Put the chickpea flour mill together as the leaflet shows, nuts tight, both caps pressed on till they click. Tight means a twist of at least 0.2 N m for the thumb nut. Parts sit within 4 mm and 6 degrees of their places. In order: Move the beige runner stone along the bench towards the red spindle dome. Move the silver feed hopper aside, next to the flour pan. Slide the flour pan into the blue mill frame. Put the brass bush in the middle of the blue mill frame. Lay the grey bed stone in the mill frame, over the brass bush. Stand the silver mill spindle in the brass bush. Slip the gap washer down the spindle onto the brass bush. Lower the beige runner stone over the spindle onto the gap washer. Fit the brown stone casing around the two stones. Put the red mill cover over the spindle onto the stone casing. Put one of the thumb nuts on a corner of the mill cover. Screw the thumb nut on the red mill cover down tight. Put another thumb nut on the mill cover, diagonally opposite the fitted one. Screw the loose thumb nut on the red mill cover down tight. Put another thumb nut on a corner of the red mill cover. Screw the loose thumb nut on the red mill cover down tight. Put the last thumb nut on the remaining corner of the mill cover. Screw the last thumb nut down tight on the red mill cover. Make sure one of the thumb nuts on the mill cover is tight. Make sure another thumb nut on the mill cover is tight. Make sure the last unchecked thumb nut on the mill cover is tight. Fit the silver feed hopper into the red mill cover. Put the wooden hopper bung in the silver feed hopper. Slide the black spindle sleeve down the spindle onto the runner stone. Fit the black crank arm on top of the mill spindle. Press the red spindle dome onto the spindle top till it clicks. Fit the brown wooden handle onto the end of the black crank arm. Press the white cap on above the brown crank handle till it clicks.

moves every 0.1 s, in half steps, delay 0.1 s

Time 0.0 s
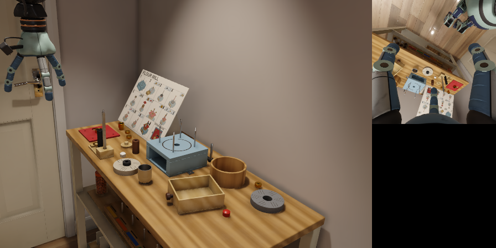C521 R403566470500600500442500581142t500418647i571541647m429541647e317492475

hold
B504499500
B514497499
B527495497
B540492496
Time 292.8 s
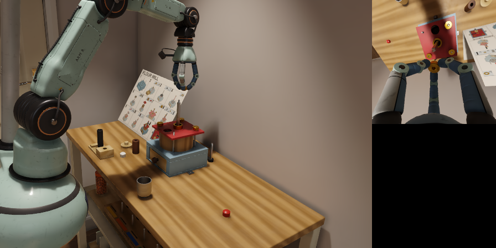C521 R502583559501599484518516597019t500483645i516509645m484509646e441508508

R484502455502410501500
R484506455502410501500
R484514455500410503500
R484524455499410502500
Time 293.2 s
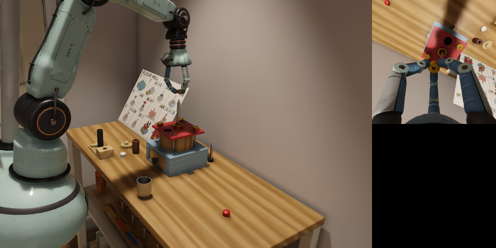C521 R499584549510599489453514587019t500483645i516509645m484509646e432500498

R486544456500412500500
R486566459502416501500
R489588469499436502500t500509496i487492492
R493596480499460502500
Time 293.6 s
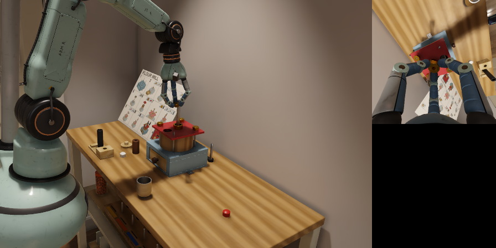C521 R495596539513599499407513534019t500483645i516509645m484509646e426497490

R497578490500480500500
R500548497
R498522499
hold
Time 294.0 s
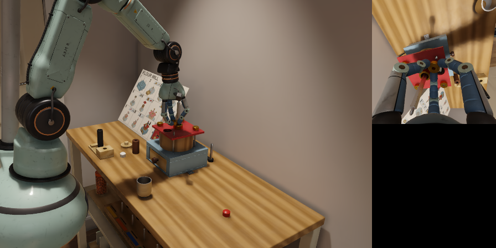C521 R494611537513599500403513521019t500483645i516508645m484509646e430499493

R500500500
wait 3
R500500500
R500504500
R500508500
R500510500
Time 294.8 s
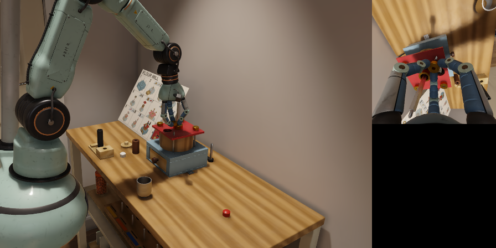C521 R494612537513599500403513522019t500483645i516508645m484509646e431499493

R500510497499500502500
R500510497
R501510498
R500510500
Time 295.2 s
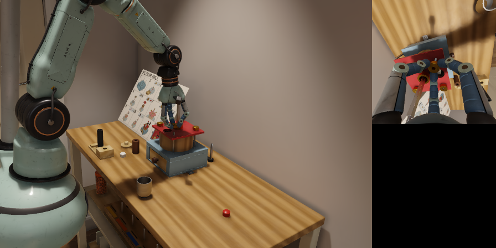C521 R494614537513599500403513521019t500483645i516508645m484509646e432500494

R498510499
R498510499
R500510500
R500510500
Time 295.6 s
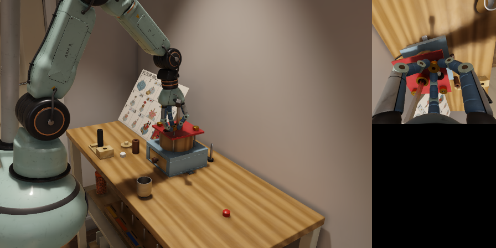C521 R494616537513599500403513521019t500483645i516508645m484509646e433500495

R500510500
R500510500
R500510500
R500498500
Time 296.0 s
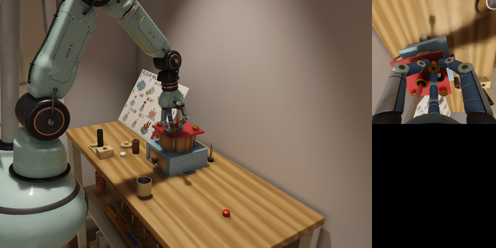C521 R494618537513599500403513521019t500483645i516508645m484509645e434501496

R500498500i487494494
hold
hold
hold
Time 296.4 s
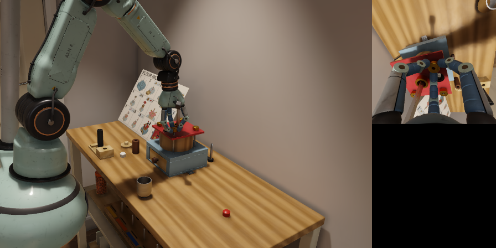C521 R494618537513599500403513521019t500482645i516508645m484508645e434500495

hold
R502502501
hold
R502502501
R500502503
R499502502
R498500499
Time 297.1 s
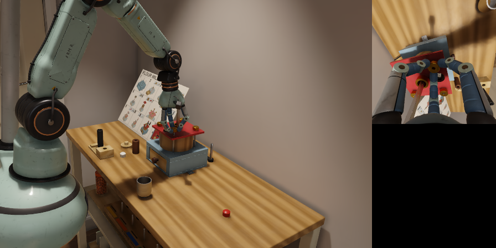C521 R494618537513599500403513522019t500482645i516508645m484509645e434501496

hold
R497500498
R498500496t500508497i489494494m512494494
Rt500506497i491495495m510495495
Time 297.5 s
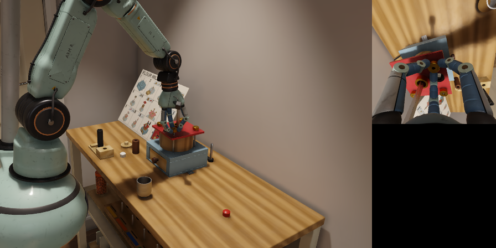C521 R494618537513599500403513521019t500482645i516508645m484509645e434501496

R501500496t500508497i490494495m512494494
R502500497t500509496i488494494m514493493
Rt500510495i488493493m515493492
R503500500t500510496
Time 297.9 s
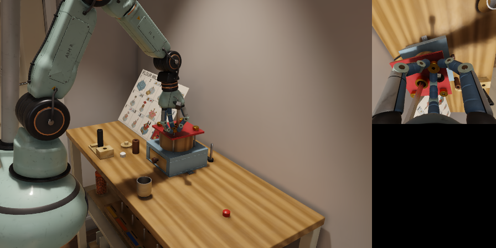C521 R494618537513599500403513522020t500482646i515508645m483508645e434501495

R502500501
hold
Rt500505498i492495496m510495495
R498500499
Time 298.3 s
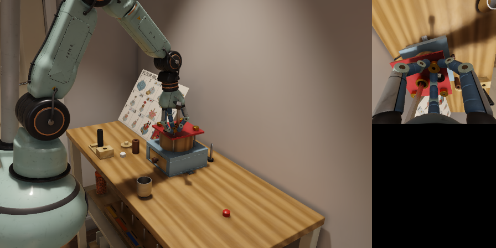C521 R495618537513599500403513522019t500483646i515508645m484509645e434501496

hold
Ri492496496
hold
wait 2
R498506499
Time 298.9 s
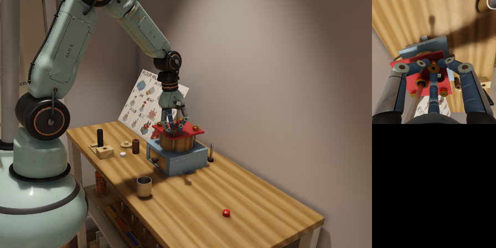C521 R494618537513599500403513521020t500482646i516508645m483509645e434501496

R498510499
R500510500t500507497i492495496m511495495
R500506500t500508496i490494495m513494494
Rt500507497i492495496m511495495
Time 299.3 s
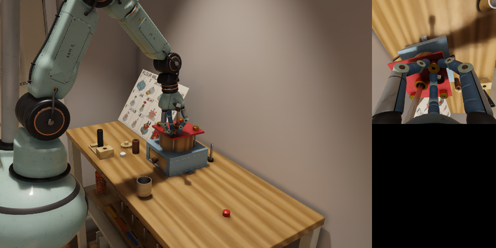C521 R494620537513599500403513521020t500483646i516508645m483509646e435501496

Rt500505498m511495495
Rt500506498m512495495
Rt500507497i490494495m513494494
Rt500504498i495497497m507497497
Rt500500499i500501500m500500499
Rt500498500i502501500m498501500
Rt500496500i504502500m497502500
hold
Ri502501500m498501500
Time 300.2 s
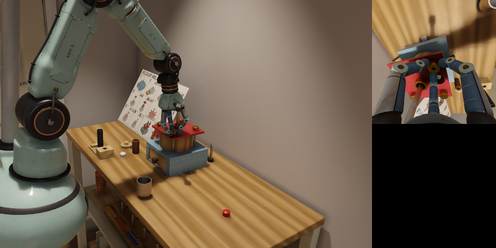C521 R494620537513599500403513521024t500481646i517509645m481510646e435501496

Rt500497501i502501501
Rt500497501i502502501m499501501
R502500501501488508500i502502501
R503500502498464522500m499501501
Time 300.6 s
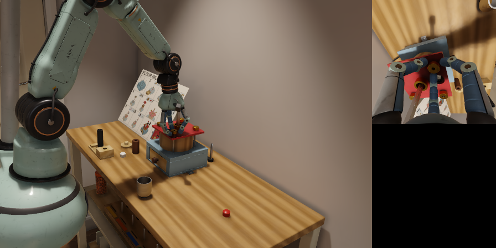C521 R494620537513599500403513521031t500476646i520511646m479511646e435501496

R503500502497448523500t500499500
R502502501497444513500m500501500
R500500500500456503500t500511500i491495501m510495500
R500500500500478500500t500503499i497498499m505497498
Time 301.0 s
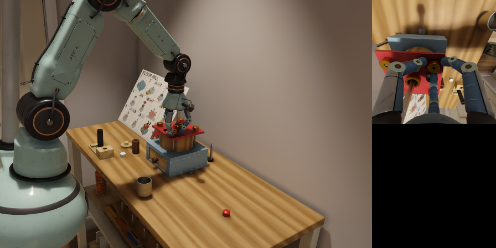C521 R495620537499600500401499484033t500475646i521512646m479512647e439503498

R500500500t500503500i497499500m504498499
Rt500501500i497499500
Rt500507498i493496498m508495497
Rt500511496i487492494m514492494
Ri489493494
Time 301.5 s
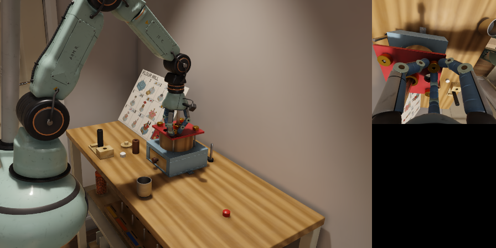C521 R494620537500600500402500479023t500480647i516510647m483510646e439503498

Ri490494494m512493494
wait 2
R500500500500550500500t500509496
R500500500500600500500
R500498500500618500500i489494495m512492494
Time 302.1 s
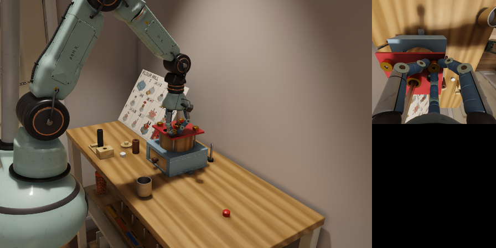C521 R494620537500600500400500504020t500482646i515508646m484510646e439503498

R500498500500618500500t500511495i487493493m514491492
R500500497500620500500t500512494i485492492m515490491
R500500497499620502500t500513494i484492491m516490491
R498498499499620502500t500512494
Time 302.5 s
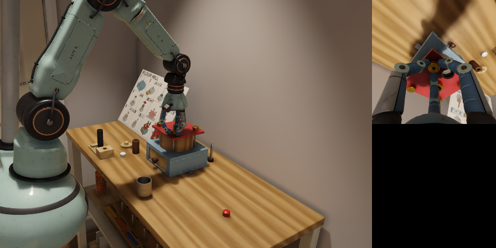C521 R495620537500600500440500580019t500482646i515509646m484509646e439503498

R498498499500618500500
R498500499500620500500
R498498499502620501500
R500498500502618501500
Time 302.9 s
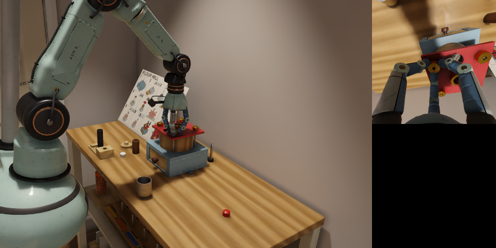C521 R495620537500600500515500599019t500482646i515509646m485509646e439503498

R498498499499620502500
R498498499499622502500
R500500500500620500500t500509496i488493494m512492493
R500498500500618500500t500503499i496498498m504497498
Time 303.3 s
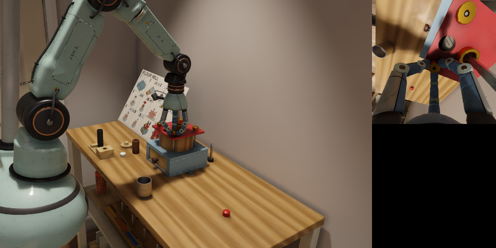C521 R495620537500600500591500541019t500482646i515509646m485510646e439503498

R498498499500604500500t500499500i501501500m499501500
R500500500500520500500t500497500i502502500m497501500
R500500500500432500500t500496500i503502500m496502500
R500500500500390500500
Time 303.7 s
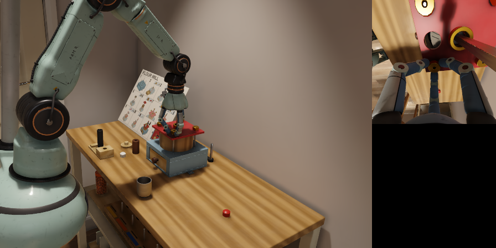C521 R494620537500600500600500503024t500480646i517510646m483511646e439503498

R500500500500380500500
R500500500500380500500t500499500i501501500m498501500
R500500500500380500500t500499500i501501500
R500500500500380500500t500499500i501501500m499500500
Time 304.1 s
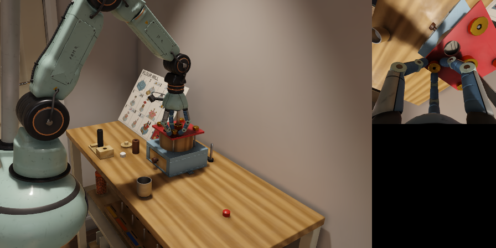C521 R494620537500600500561500579030t500477646i520512646m480512646e439503498

R500500500500380500500t500499500
R500500500500380500500t500499500i501500500
R500500500500382500500
R500500500501380498500
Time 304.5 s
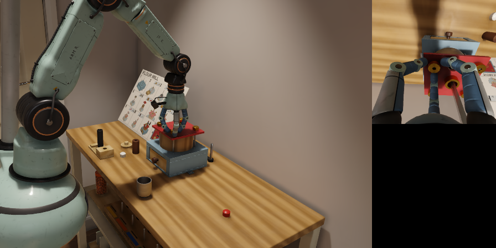C521 R494620537500600500487500599032t500476646i521512647m479512646e439503498

R500500500501380498500t500505500i495497500m505497500
R500500500500382500500t500501499i498499499m502499499
R500500500500382500500t500505498i492496497m507496497
R500500500500380500500t500504500i496498500m504498500
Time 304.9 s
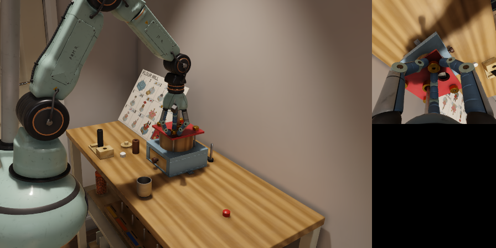C521 R494620537499600500409499542026t500478646i518510646m482511646e439503498

R500500500501388498500i498499501m502499501
R500500500501430498500t500499500i500499499m502500499
R498500499500476500500t500503497i493495495m509497495
Rt500508495i487491492m515493492
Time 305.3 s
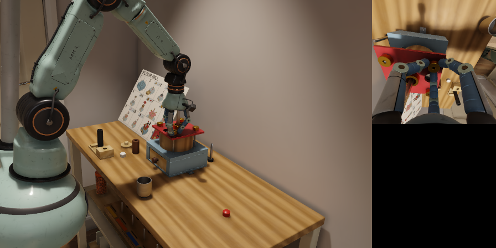C521 R494620537500600501402500479023t500480646i516510646m483509646e439503498

Rt500510496i487492493m514492493
Rt500507497i490494495m510494495
Rt500505498i493496497m507495497
R503498500
Rm507495496
Rt500506498i492495496m508494495
Rt500507497i490494495m510493494
Rt500508496i489493493m511492493
Rt500509496i488492493m512491493
R503498500500526500500
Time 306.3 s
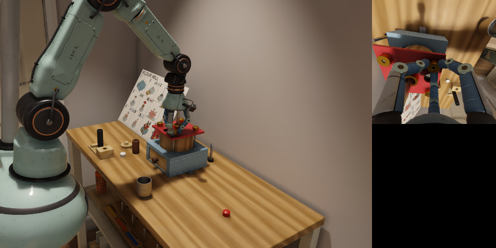C521 R494620537499600500402499479019t500481645i514509645m484509645e439503498

R503498500500574500500t500508496
R502498501498608499500
R503496500498618499500
R501498498500620500500
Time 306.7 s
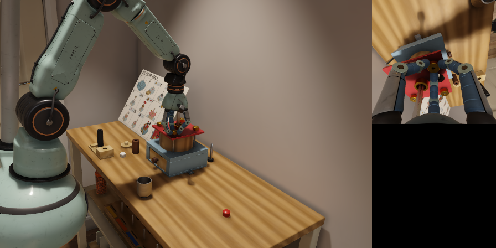C521 R494620537500600500406500535019t500481645i514509645m484509645e439503498

R501498498500622500500
R501498498500620500500
R501498498500622500500
R502496497502622501500
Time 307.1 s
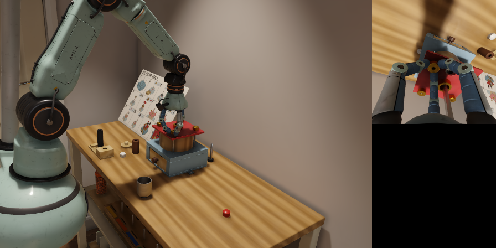C521 R494620537500600500469500595019t500482645i514509645m485509645e439503498

R502498497500620503500
R500498497499622502500
R500498497500622500500m511490493
R500498497500622500500
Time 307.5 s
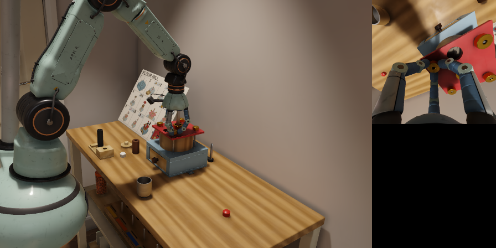C521 R495620537500600500555500584019t500482645i514509645m485509645e439504498

R500498497499622502500
R500498497499620502500t500504498i494496497m505495497
R500498497500620500500t500501500i499500500m500501500
R497498498500568500500t500498500i502501500m498501500
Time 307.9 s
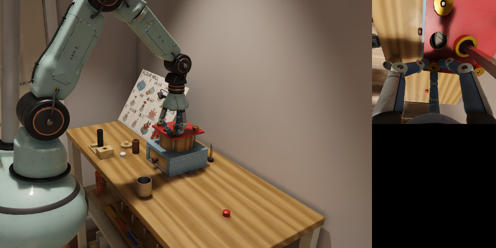C521 R495620537500600500600500509020t500481645i515509645m485509645e439504498

R498498499500474500500m498501500
R500498500500404500500
R500500500500384500500
R498500499500380500500t500501500
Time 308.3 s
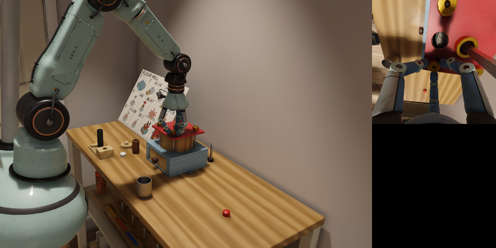C521 R495620537500600500594500535025t500479645i517511646m483510645e439503498

R498500499500380500500t500501500
R500500500500380500500
R500500500500380500500
R500500500500380500500
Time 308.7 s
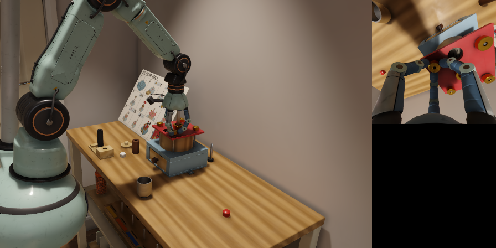C521 R495620537500600500532500595024t500480645i517511645m482510645e439503498

R500500500500380500500
R500500500500380500500
R500500500501382498500
R500500500501382498500t500501501i498499501m502499501
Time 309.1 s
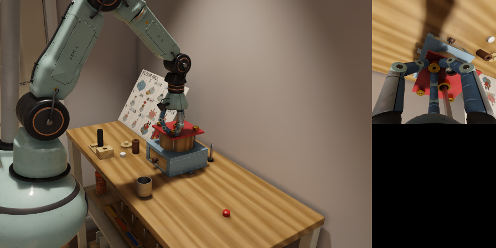C521 R495620537500600500445500584024t500480645i517510645m482510645e439503498

R500500500500380500500m498502501
R500500500500382500500t500502501i502501501
R500500500500382500500t500499500i501500500m499500500
R500500500500408500500t500503498i494496497m507496497
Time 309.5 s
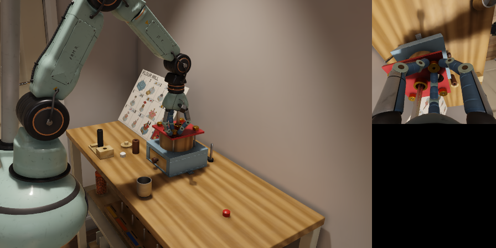C521 R495620537500600500402500521025t500480646i517510646m481511646e439503498

R500500500500456500500t500508496i487492494m513492494
R500500500501488498500t500512495i484490491m516491492
Ri486491492m514492493
Rt500506497i491494495m509495496
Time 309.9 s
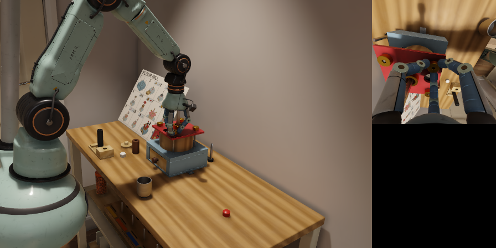C521 R495620537500600500402500478019t500482645i515509645m484509645e439503498

R500498500500528500500
R500498500499576502500t500506498
R502500501499608502500
R502500501500618500500t500507497i490495495m510494495
